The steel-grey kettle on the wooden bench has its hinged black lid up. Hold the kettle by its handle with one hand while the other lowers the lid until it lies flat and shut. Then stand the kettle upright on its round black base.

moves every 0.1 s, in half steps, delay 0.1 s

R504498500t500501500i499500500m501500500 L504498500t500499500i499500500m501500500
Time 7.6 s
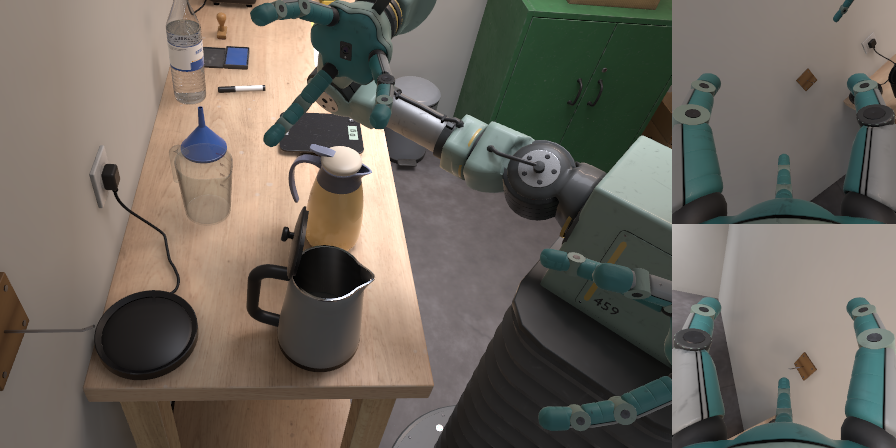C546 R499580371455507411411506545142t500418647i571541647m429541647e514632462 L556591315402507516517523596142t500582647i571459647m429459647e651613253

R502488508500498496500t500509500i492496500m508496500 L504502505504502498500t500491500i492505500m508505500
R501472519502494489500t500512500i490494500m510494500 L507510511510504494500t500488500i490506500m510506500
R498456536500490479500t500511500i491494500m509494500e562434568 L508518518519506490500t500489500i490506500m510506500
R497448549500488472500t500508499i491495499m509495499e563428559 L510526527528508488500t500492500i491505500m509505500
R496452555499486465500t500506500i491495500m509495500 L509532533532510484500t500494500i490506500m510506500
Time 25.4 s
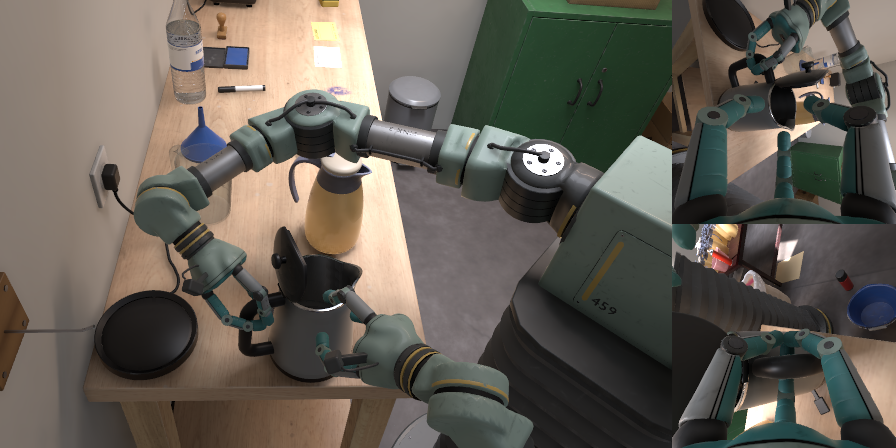C546 R489691378570555455450583524001t500492644i506503644m494508645e505642445 L516663361446545571465411530051t500534647i529483647m471483647e603666286

Rt500498500i501501500m500495499
Rt500498501i501501501
hold
Rt500502499i497498498m503493497
Rt500506497i493496496m507491495
hold
Rt500503499i496498498m505492497
Rt500498501i502501501m499496500
hold
Rm500495499
Rt500502499i497498498m503493497
Rt500505497i493496496m508491494
hold
Rt500504498
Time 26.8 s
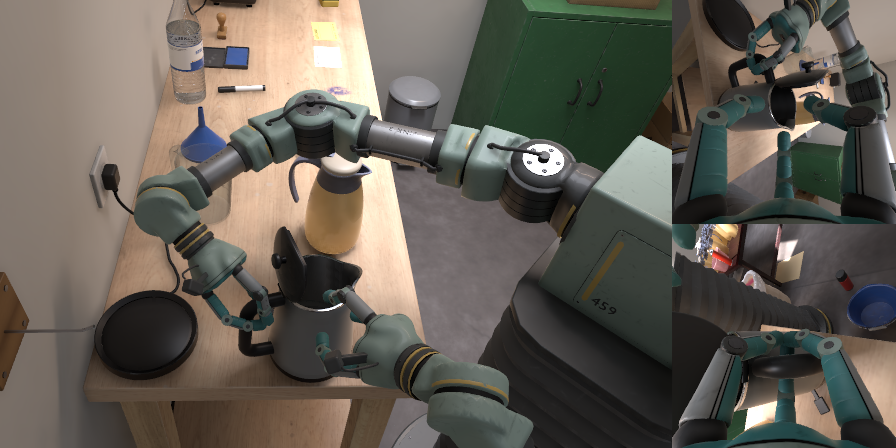C546 R489691378570555454451583524003t500490645i507504645m492509646e505642445 L516663361446545571465411530051t500534647i529483647m471483647e603666286

Rt500498501i501501501m499496500
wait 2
Rt500501500i498499499m503494498
Rt500505498i494496496m507491495
Rm508491495
Rt500504498m507491495
Rt500498501i502501501m500496500
hold
Rm500496499
Rt500502499i498499499m503493497
Rt500505497i493496496m507491494
Rt500505497m507491494
Ri495497497m506492496
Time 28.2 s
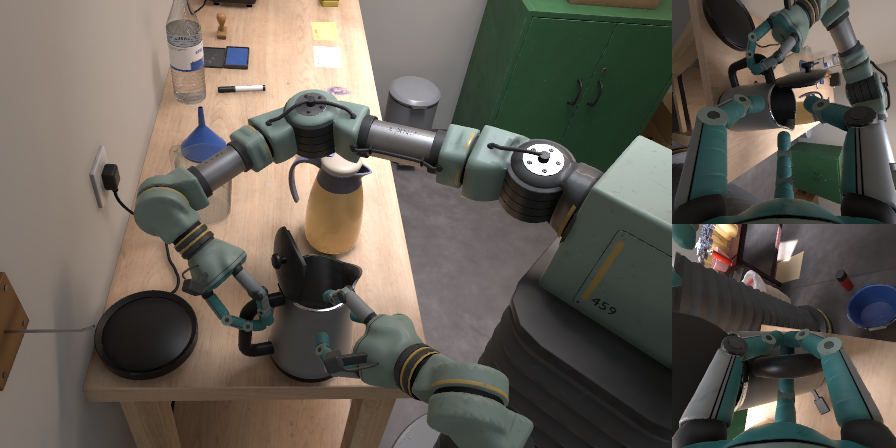C546 R489691378570555455451583524003t500490645i507504645m492509646e505642445 L516663361446545571465411530051t500534647i529483647m471483647e603666286

Rt500498501i501501501m499496500
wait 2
Rt500501499i498499498m503493497
Rt500505498i494496496m507491495
Ri494496496m508491495
Ri495497497m506492495
Rt500498501i501501501m499496500
Rm500496500
Rt500495501i504502501m497498500 L497496498
Rt500488502i511506502m490502501 L487496499500502500500
Rt500481501i518510502m483506501 L473496498500508500500
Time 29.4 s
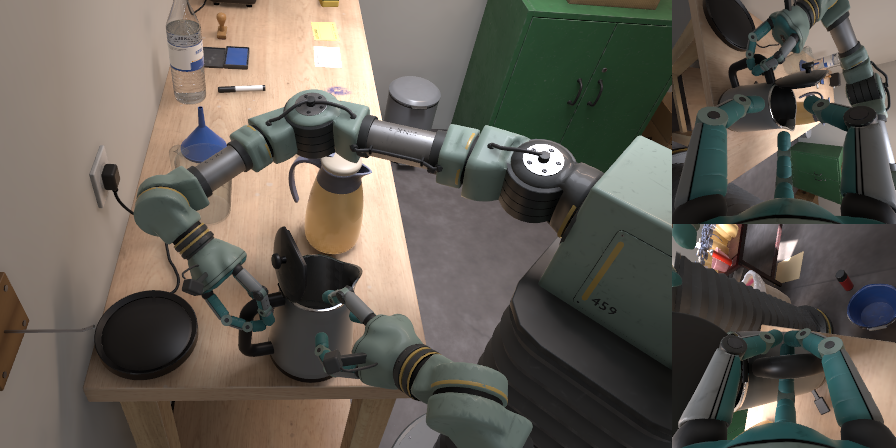C546 R489691378570555455451583524010t500486646i510506645m491510646e505642445 L515663361446545571465411530051t500534647i529483647m471483647e602665287

Rt500483501i517510502m483506501 L464496498500512500500
Rt500489500m485505500 L463498504500514500500
Rm493502500 L464502514500514500500
R501500503500502500500m498500500 L469506530500512500500
R495498504500504500500 L472510544
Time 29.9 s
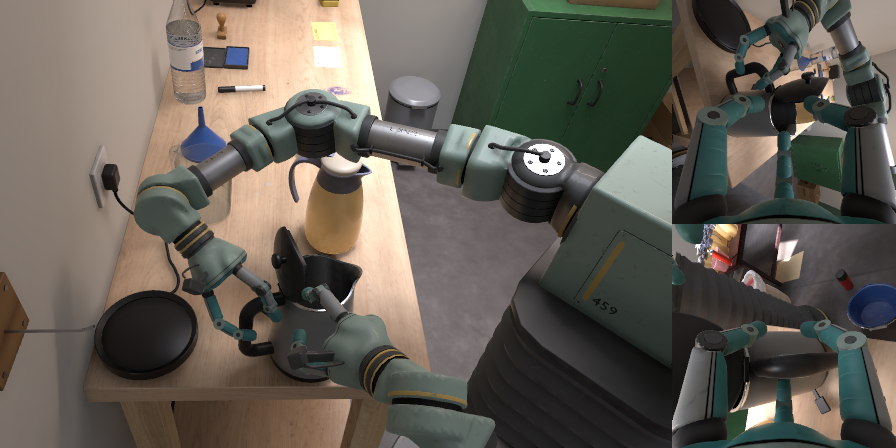C546 R489691378570555455451583525046t500469647i526515647m472516647e505642445 L507664363454546576467412533051t500534647i529483647m471483647e596661293

R488498509500508500500 L477512552
R481496512500512500500 L478510554
R479496516500512500500 L480510551
R480496514500512500500 L483506546
R484496512500510500500 L488506537
